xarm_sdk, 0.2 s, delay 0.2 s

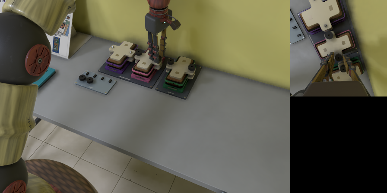R 736 94 90, 0 -1 -100, 98 -19 0, 32. Base. Camera 23 -338 744, 56 39 -73, 56 -83 -2
arm.set_servo_cartesian([736.0, 93.6, 89.6, 179.9, 0.4, 79.0])
arm.set_gripper_position(206)
base.move(0.0, 0.0, 0.0)

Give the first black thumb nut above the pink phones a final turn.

arm.set_servo_cartesian([736.0, 93.4, 89.6, 179.9, 0.3, 78.9])
arm.set_gripper_position(103)
